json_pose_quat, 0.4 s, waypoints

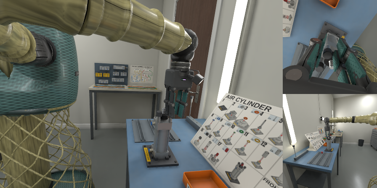R 664 -446 218, -1 0 -100, -99 -17 1, 26. Base. Camera 471 -862 376, 16 96 -22, 99 -15 6
{"arm": {"position": [0.664, -0.446, 0.218], "rotation": [0.002, 0.764, -0.645, -0.002], "gripper": 0.026}, "base": [0.000, 0.000, 0.000]}

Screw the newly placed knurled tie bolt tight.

{"arm": {"position": [0.676, -0.438, 0.218], "rotation": [0.002, 0.959, -0.283, -0.002]}}
